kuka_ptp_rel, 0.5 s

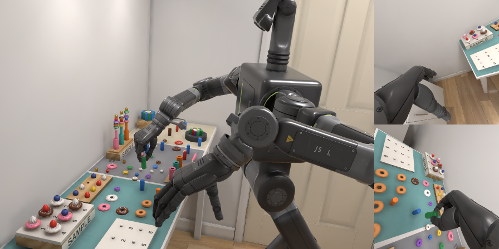R joints 42 64 -63 129 38 -57 31, 385 -200 925, 10 -9 -99, 82 57 3, 3, tips 15 35 124, 16 61 125, 7 45 63, -10 43 56, -22 41 51. L joints 94 116 -80 133 87 -66 19, 276 440 1113, 0 0 -100, -100 0 0, 96, tips 15 12 123, 21 -106 124, 4 -106 125, -13 -107 122, -28 -104 102. Torso joints 368. Base. Camera 353 1010 1503, -10 -94 -33, -99 8 7

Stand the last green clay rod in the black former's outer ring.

R: PTP_REL {A1 -12.15, A2 26.23, A3 1.86, A4 6.13, A5 -8.48, A6 11.43, A7 24.06}
R: GRIP(0.0)
L: PTP_REL {A1 -0.02, A2 -0.09, A3 0.00, A4 -0.05, A5 -0.03, A6 -0.01, A7 0.04}
